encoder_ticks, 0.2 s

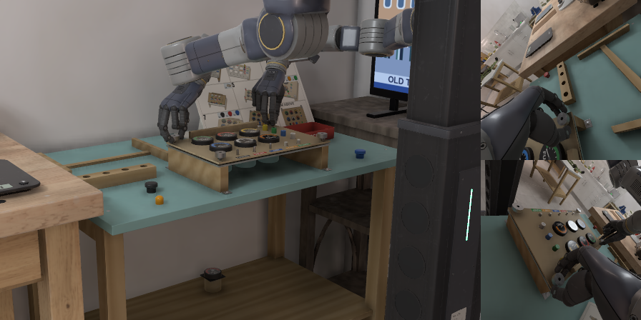R joints 18 78 -81 28 111 -97 -110, 579 -158 92, 0 1 -100, -50 87 1, 23, tips 15 28 125, 24 66 125, 7 66 125, -10 40 66, -21 39 60. L joints 5 75 -79 46 48 -116 138, 577 161 91, 0 0 -100, 22 -98 0, 24, tips 15 -27 124, 24 -65 126, 7 -66 126, -10 -40 66, -21 -39 59. Torso joints 574. Base. Camera -844 1020 500, 77 -58 -27, -60 -80 1
2253,2937,1127,2366,3316,949,793,23,15,28,125,24,66,125,7,66,125,-10,40,66,-21,39,60,2106,2898,1144,2571,2591,733,3614,24,15,-27,124,24,-65,126,7,-66,126,-10,-40,66,-21,-39,59,574,0,0,2048

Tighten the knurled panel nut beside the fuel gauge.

2215,2947,1121,2309,3307,910,730,15,15,33,125,24,61,125,7,61,125,-10,40,66,-21,39,60,2090,2906,1147,2530,2611,726,3641,5,15,-31,124,24,-59,126,7,-60,126,-10,-40,66,-21,-39,58,574,0,0,2048
